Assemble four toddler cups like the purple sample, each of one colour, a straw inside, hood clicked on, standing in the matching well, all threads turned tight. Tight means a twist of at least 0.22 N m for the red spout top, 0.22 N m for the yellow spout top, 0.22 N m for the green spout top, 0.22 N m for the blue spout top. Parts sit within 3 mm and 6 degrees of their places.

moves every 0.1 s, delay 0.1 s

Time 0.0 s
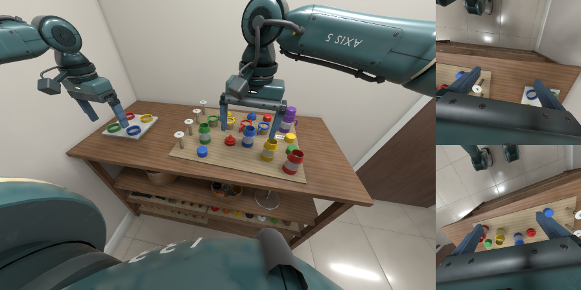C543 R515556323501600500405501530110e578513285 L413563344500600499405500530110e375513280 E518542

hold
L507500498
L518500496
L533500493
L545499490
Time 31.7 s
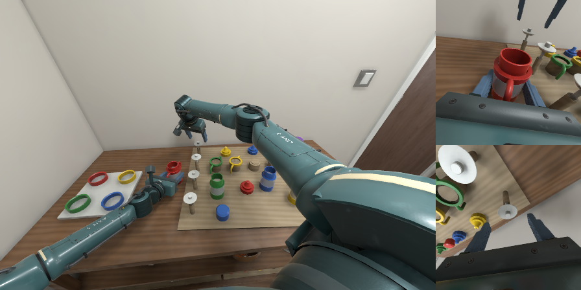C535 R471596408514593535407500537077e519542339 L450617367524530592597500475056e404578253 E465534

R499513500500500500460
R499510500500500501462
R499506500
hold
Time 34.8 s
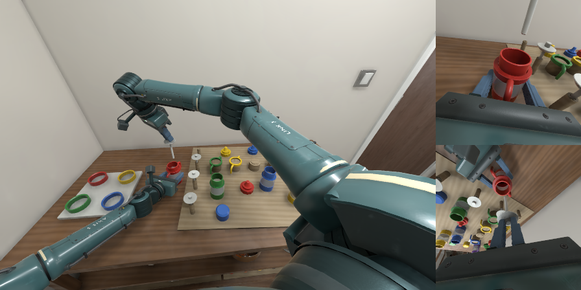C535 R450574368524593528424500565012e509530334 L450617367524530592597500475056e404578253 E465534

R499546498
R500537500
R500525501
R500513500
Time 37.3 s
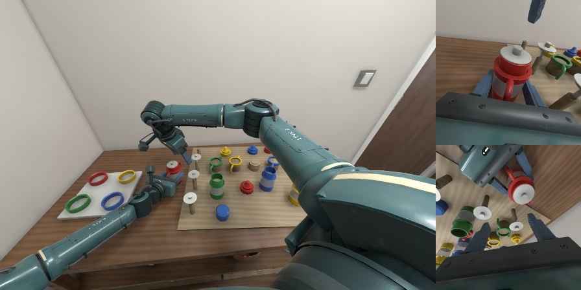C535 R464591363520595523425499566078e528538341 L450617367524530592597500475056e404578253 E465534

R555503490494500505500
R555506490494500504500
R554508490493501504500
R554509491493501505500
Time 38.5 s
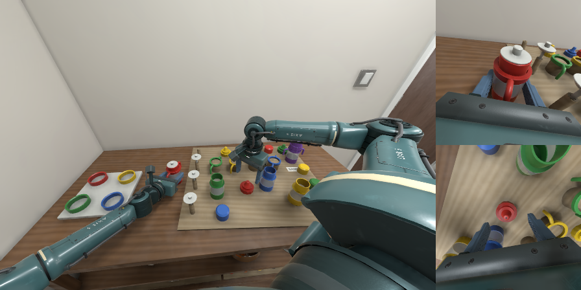C535 R526607352500600500425500566078e594544320 L450617367524530592597500475056e404578253 E465534

hold
hold
hold
R500505500
R500511499
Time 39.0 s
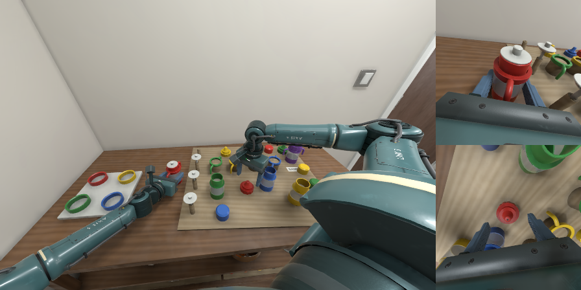C535 R527610352500600500425500567078e594544320 L450617367524530592597500475056e404578253 E465534

R500517499
R501520500
R500521500
R500520499
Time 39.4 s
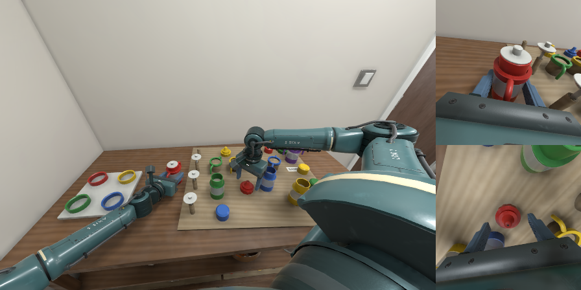C535 R527616351500600500425500567078e593545321 L450617367524530592597500475056e404578253 E465534

R500516499
R500510500
R500505500
hold
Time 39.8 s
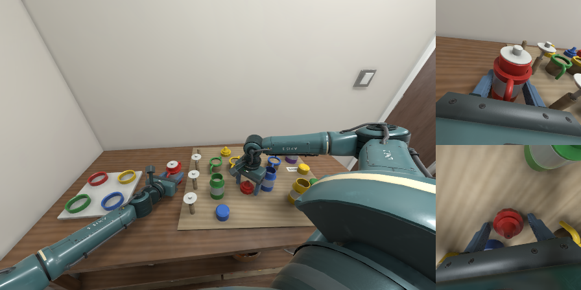C535 R527623351500600500425500567078e592547321 L450617367524530592597500475056e404578253 E465534

hold
hold
R500499500500500501460
R500500500500500501460
R500500500500500500460
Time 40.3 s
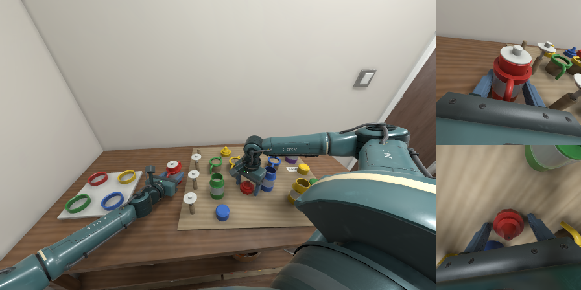C535 R527624351500600500425500567075e592547321 L450617367524530592597500475056e404578253 E465534

R500500500500500500460
R500500500500500500460
R500500500500500500490
R500495500500500500490
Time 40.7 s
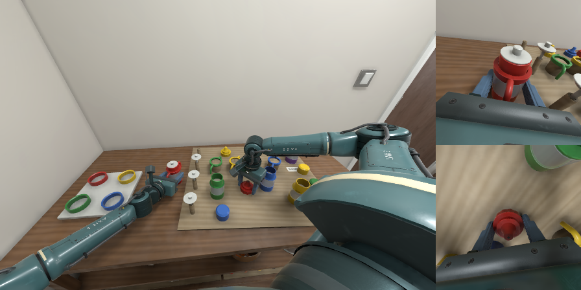C535 R527624351500600500425500567057e592547321 L450617367524530592597500475056e404578253 E465534

R500485500500500500490
R496471501
R490458502500498500500e498491503
R481452503500496500500e490490510
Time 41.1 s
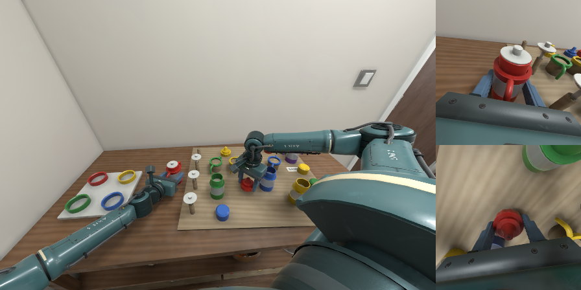C535 R527617351500600500425500567057e593545321 L450617367524530592597500475056e404578253 E465534

R471454504500494500500
R462461507500493500500
R455469508500492500500
R450476508500491500500
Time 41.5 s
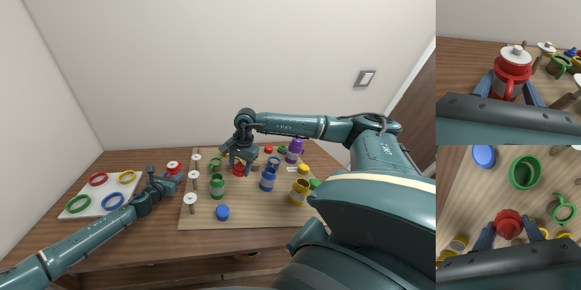C535 R515598353499600500420499560057e585542327 L450618367524530592597500475056e404579253 E465534

R448482509500490500500
R446488510500489500500
R445492510500489500500
R445494509501490501500
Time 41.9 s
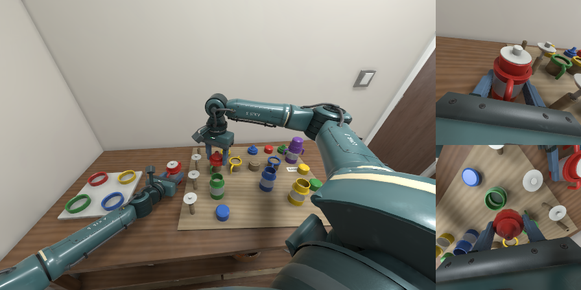C535 R493590357500600500412500548057e564541338 L450618367524530592597500475056e404579253 E465534

R446496509501490501500
R446500510500489500500
R445504510500489500500
R449511509501491501500
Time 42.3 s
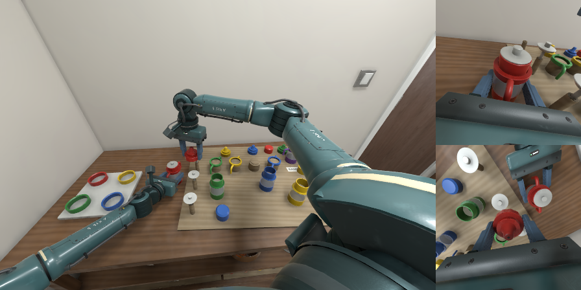C535 R469588362500600499406500533057e540540342 L450618367524530592597500475056e404579253 E465534

R456520508501492501500
R470523507501494501500
R486521504501497500500
R496514502
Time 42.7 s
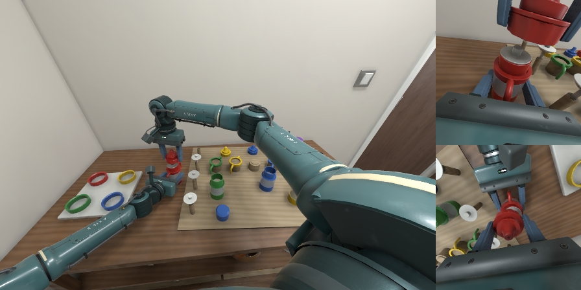C535 R450595365500600500402500521057e520542339 L450618367524530592597500475056e404579253 E465534

R500507501
hold
hold
hold
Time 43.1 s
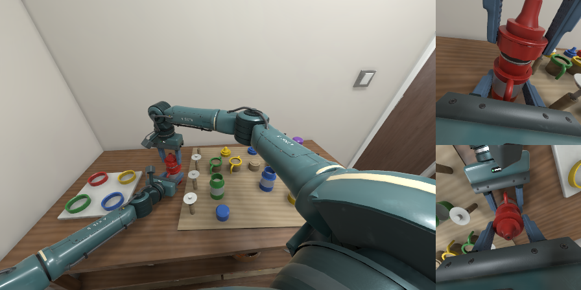C535 R449598365500600500402500520057e519544339 L450618367524530592597500475056e404579253 E465534

R501501500
R501502500
R500504500
R500505500
R500505500
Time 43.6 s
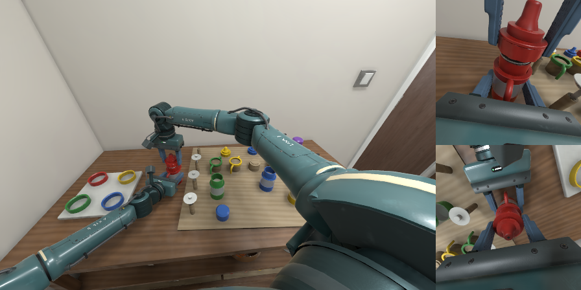C535 R449599365500600500402500521057e519544339 L450618367524530592597500475056e404579253 E465534

R500505500
R500506500
R500506499
R501506500500500500500
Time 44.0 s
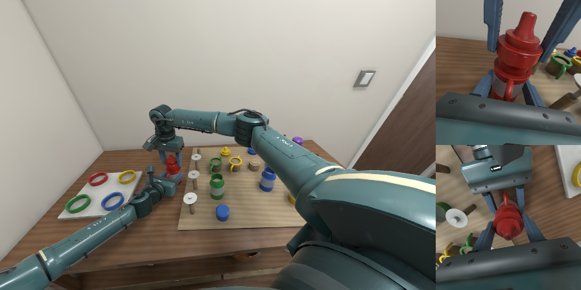C535 R449602365500600500402500520057e519545339 L450618367524530592597500475056e404579253 E465534

R501505500
R500504500
hold
hold
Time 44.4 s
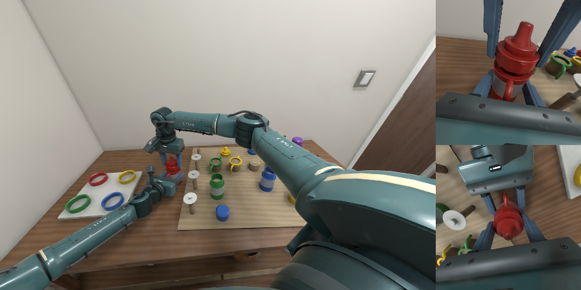C535 R449603365499600500402499520057e519546339 L450618367524530592597500475056e404579253 E465534

R501503501500522500500
R501503501499545500500
R501503501499554500500
R501503500499554500500
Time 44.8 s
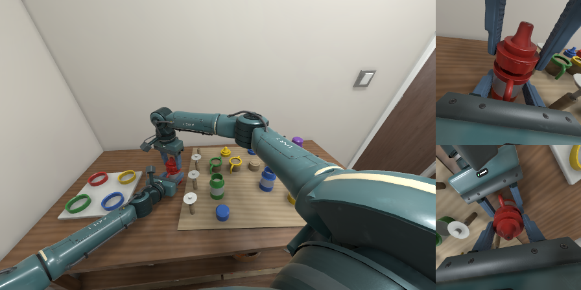C535 R449603365499600500413499550057e519547339 L450618367524531592597500475056e404578253 E465534

R501503500500554500500
R501503500499555500500
R501503500499554500500
R501503500499554500500e499499501
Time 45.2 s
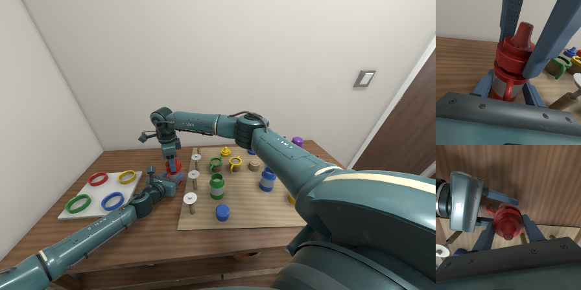C535 R449603365499600500476500597057e519547339 L450618367524530592597500475056e404579253 E465534

R501503500499554500500
R501503500499554500500
R501503500499555499500
R501503500499555499500
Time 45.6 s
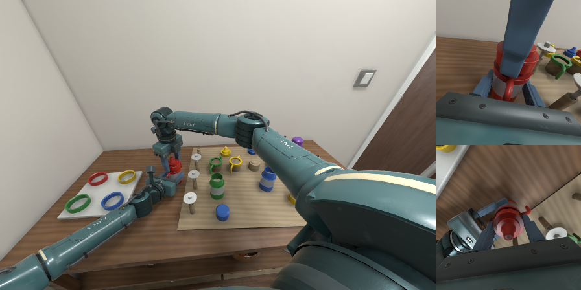C535 R449603365498600500552501585057e520547339 L450617367524530592597500475056e404578253 E465534

R501503500499554500500
R501503500499554500500
R500503500499554500500
R500503500499554500500
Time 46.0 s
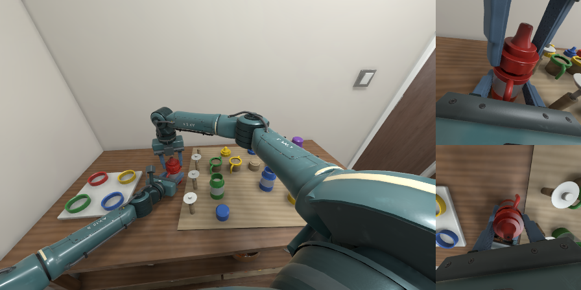C535 R449603366499600500598501521057e519547339 L450617367524530592597500475056e404578253 E465534

R500503500499554500500
R500503500499554500500
R500503500500554500500
R500503500500554500500
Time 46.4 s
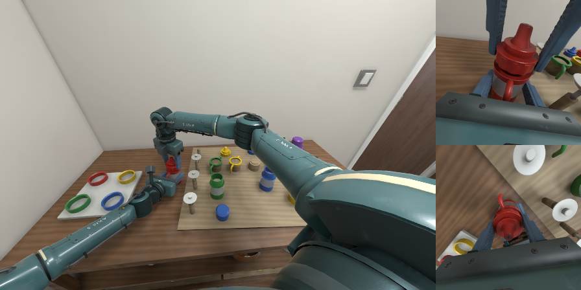C535 R449603366499600500583501444057e519548339 L450617367524530592597500475056e404578253 E465534

R500503500500554501500
R501503500500551501500
R500503500500532500500
R500503500500512500500
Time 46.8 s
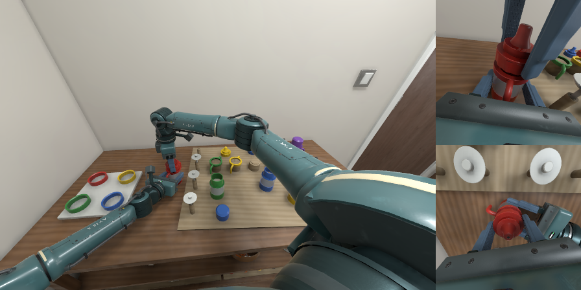C535 R449604365499600501520501402057e519548339 L450617367524530592597500475056e404579253 E465534

hold
hold
R501502501500501500512
hold
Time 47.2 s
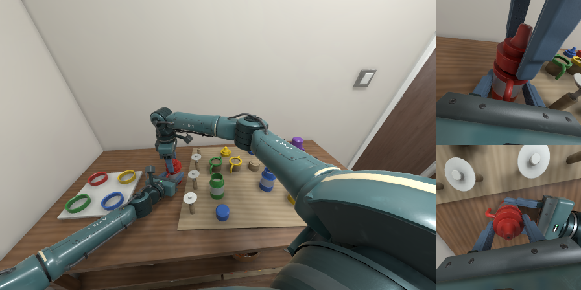C535 R449604365499600500509501400057e519549339 L450617367524530592597500475056e404579253 E465534

hold
R500500500500496500500
R499500499501477500500
R499500499501457500500
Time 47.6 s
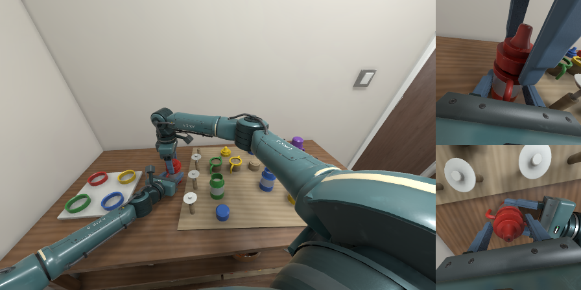C535 R449604365500600500511500401069e519549338 L450617367524530592597500475056e404578253 E465534

R500500500500448500500
R500500501500447500500
R500500500501446500500
R500500500501446500500
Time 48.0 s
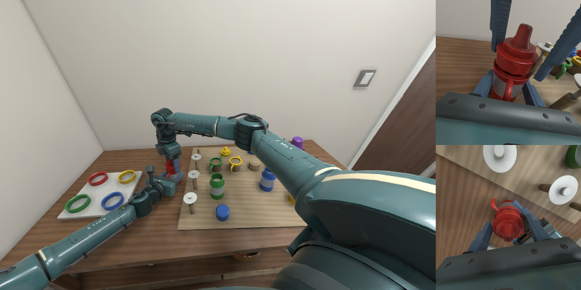C535 R449604365499600500573501431069e519548338 L450617367524530592597500475056e404578253 E465534

R500500500501446500500
R500500500500446500500
R500500500500447500500
R500500500501447500500
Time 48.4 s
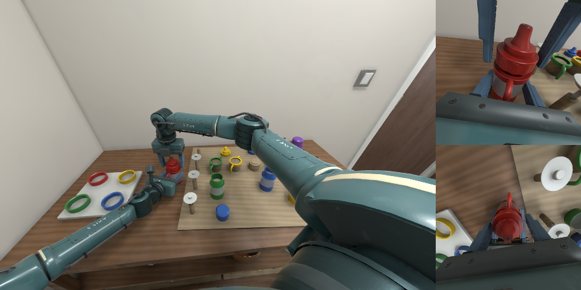C535 R449604365499600500600501506069e519548339 L450617367524530592597500475056e404578253 E465534

R500500500501447500500
R500500500501446500500
R500500500500446500500
R500500500500446500500
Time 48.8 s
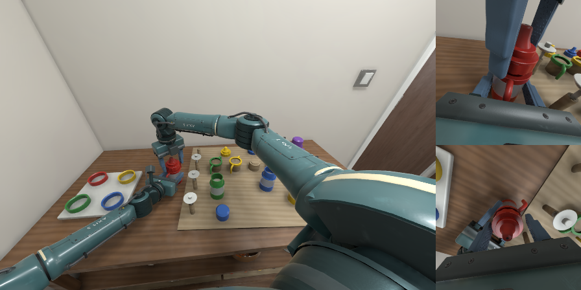C535 R449604365499600501565500576069e519547339 L450617367524530592597500475056e404578253 E465534

R500500500501446500500
R500500500501447500500
R500500500501447499500
R500500500501446499500
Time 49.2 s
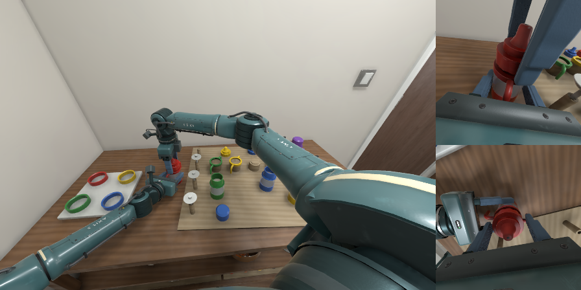C535 R449604365499600500491500600069e519547339 L450617367524530592597500475056e404578253 E465534

R500500500500447500500
R500500500500447500500
R500500500500447500500
R500500500501446500500
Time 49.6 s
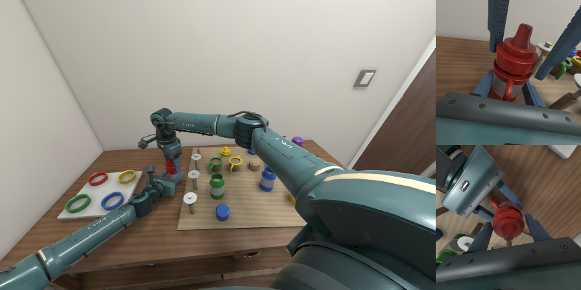C535 R449604365500600500422499563069e519547339 L450617367524530592597500475056e404578253 E465534

R500500500501446500500
R500500500500446500500
R500500500500446500500
R500500500501450500500
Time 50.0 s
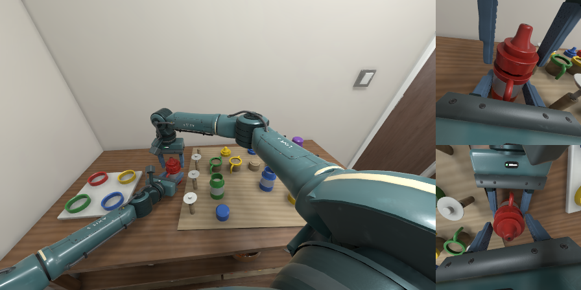C535 R449604365499600500401499487069e519546339 L450617367524530592597500475056e404578253 E465534

R500500500501469500500
hold
hold
R500500500500500499500
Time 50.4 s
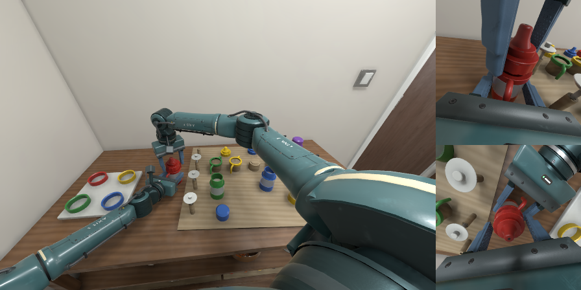C535 R449604365499600501418500442069e520546339 L450617367524530592597500475056e404578253 E465534

hold
R500500500500500500500
R500500500500500500460
R500500500500500500460
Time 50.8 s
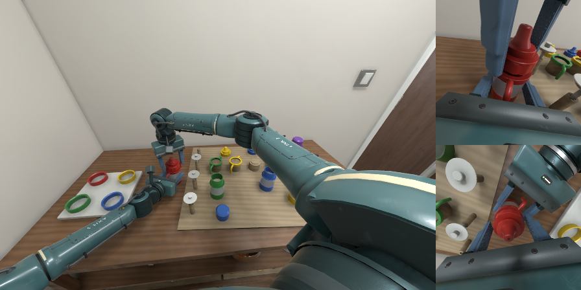C535 R449604365500600501418500442069e519546339 L450617367524530592597500475056e404578253 E465534

R500500500500500500460
R500500500500500500460
R501500500500504500490
R501500500500522500490
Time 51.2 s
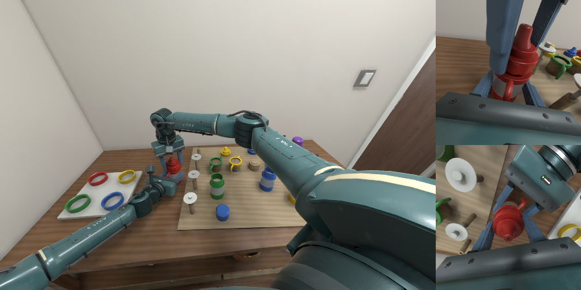C535 R449604365500600501418500442057e519546339 L450617367524530592597500475056e404578253 E465534

R500500500500541500490
R500500501500549500500
R500500501500551501500
R501500500500551501500
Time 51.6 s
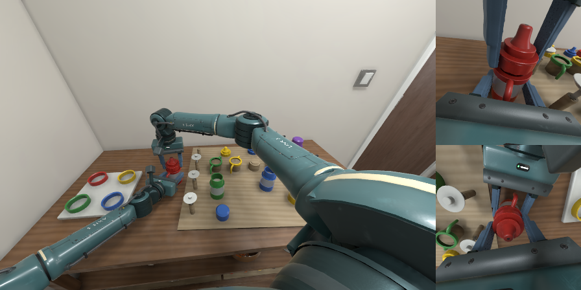C535 R449604365500600501401500489057e519546339 L450617367524530592597500475056e404578253 E465534

R501500500500551501500
R500500500500551500500
R500500501500551500500
R500500501500552500500e499496500
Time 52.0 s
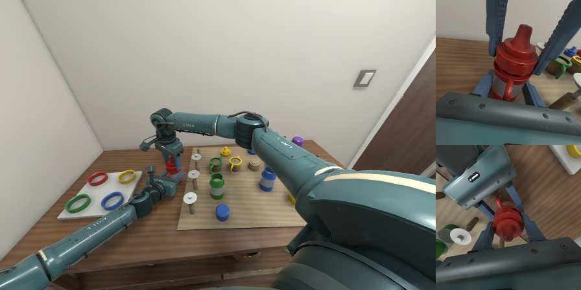C535 R449604365500600501421499561057e519547339 L450617367524530592597501475056e404578253 E465534

R500500501500552500500
R501500501501551500500
R501500500501551500500
R501500500501551500500
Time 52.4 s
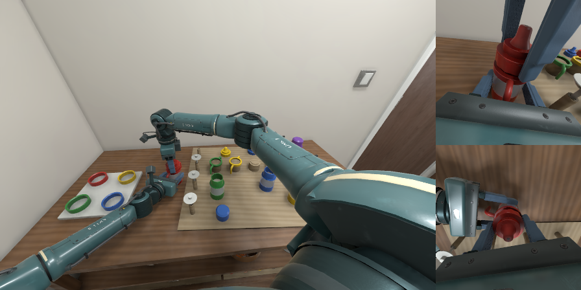C535 R449605365500600500486500599057e519547338 L450618367524530592597500475056e405579253 E465534

R500500501501551500500
R500500501500551500500
R501500501500552500500
R501500500501552500500
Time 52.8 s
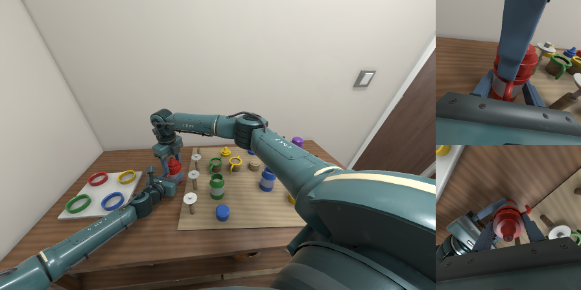C535 R449605365500600500558500581057e519547338 L450618367524530592597500475056e405579253 E465534

R501500500501551499500
R501500500500551499500
R501500501500551499500
R501500501500551499500
